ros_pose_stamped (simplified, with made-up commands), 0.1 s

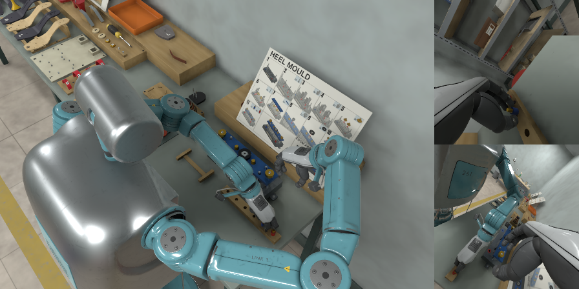R 441 -242 292, 0 0 -100, 0 100 0, 43, tips 15 18 124, 24 76 125, 7 76 125. L 401 -211 43, 21 0 -98, 0 100 0, 19, tips 15 -28 124, 24 -61 126, 6 -64 125. Base. Camera -103 -566 1176, 41 48 -78, 75 -66 -1
right_pose: {position: {x: 0.4411, y: -0.2421, z: 0.2921}, orientation: {x: 0.001, y: -1.000, z: -0.002, w: 0.002}}
right_gripper: {position: 0.0432}
right_thumb: {thumb_x: 0.0150, thumb_y: 0.0179, thumb_z: 0.1242}
right_index: {index_x: 0.0240, index_y: 0.0759, index_z: 0.1254}
right_middle: {middle_x: 0.0067, middle_y: 0.0762, middle_z: 0.1251}
left_pose: {position: {x: 0.4007, y: -0.2114, z: 0.0434}, orientation: {x: 0.001, y: 0.994, z: 0.001, w: 0.106}}
left_gripper: {position: 0.0193}
left_thumb: {thumb_x: 0.0153, thumb_y: -0.0279, thumb_z: 0.1242}
left_index: {index_x: 0.0240, index_y: -0.0607, index_z: 0.1256}
left_middle: {middle_x: 0.0062, middle_y: -0.0637, middle_z: 0.1250}
base: {forward: 0.0000, left: 0.0000, turn_left: 0.000}

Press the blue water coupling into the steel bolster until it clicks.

right_pose: {position: {x: 0.4411, y: -0.2420, z: 0.2922}, orientation: {x: 0.001, y: -1.000, z: -0.002, w: 0.002}}
right_thumb: {thumb_x: 0.0152, thumb_y: 0.0179, thumb_z: 0.1242}
right_index: {index_x: 0.0240, index_y: 0.0757, index_z: 0.1253}
right_middle: {middle_x: 0.0066, middle_y: 0.0764, middle_z: 0.1249}
left_pose: {position: {x: 0.4007, y: -0.2114, z: 0.0375}, orientation: {x: 0.001, y: 0.994, z: 0.002, w: 0.106}}
left_gripper: {position: 0.0115}
left_thumb: {thumb_x: 0.0153, thumb_y: -0.0319, thumb_z: 0.1242}
left_index: {index_x: 0.0240, index_y: -0.0547, index_z: 0.1256}
left_middle: {middle_x: 0.0062, middle_y: -0.0597, middle_z: 0.1250}
